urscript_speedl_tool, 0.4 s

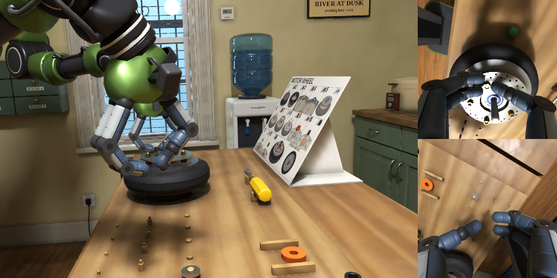R -77 115 414, 0 100 0, -81 0 -59, 16, tips 0 -17 130, 12 16 131, -12 16 131. L -134 177 816, -1 100 -1, 95 1 32, 9, tips 0 14 129, 12 -12 131, -12 -13 131. Base. Camera 284, -1 18 98, 100 4 0

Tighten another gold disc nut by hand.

speedl(in_tool([0.001, 0.000, 0.001, 0.00, 0.00, 0.00]), a=5) # right
rq_move(222) # right
set_thumb([0.000, 0.000, 0.000]) # right
set_index([0.000, 0.000, 0.000]) # right
set_middle([0.000, 0.000, 0.000]) # right
speedl(in_tool([0.005, -0.001, 0.000, 0.01, 0.01, -2.05]), a=5) # left
rq_move(234) # left
set_thumb([0.000, 0.000, 0.000]) # left
set_index([0.000, 0.000, 0.000]) # left
set_middle([0.000, 0.004, 0.000]) # left
set_base([0.000, 0.000, 0.000])
